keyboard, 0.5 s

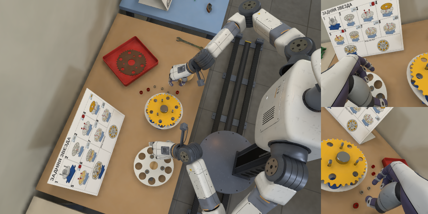R 123 1175 555, 0 100 -6, -100 0 -3, 17, tips 15 24 124, 15 69 125, 7 44 74, -10 40 66, -21 39 60. L 43 1167 253, -2 94 34, 100 0 5, 49, tips 15 -3 124, 15 -90 125, 6 -43 74, -10 -41 64, -21 -39 59. Base. Camera 1321, 3 94 35, 100 -4 0

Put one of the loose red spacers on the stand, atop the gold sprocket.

R> d13 f89 w9 i1 e1 x2 middle -1 0 0 ring 0 2 0 little 0 0 1 L> a27 f10 s111 e8 ring 0 1 1
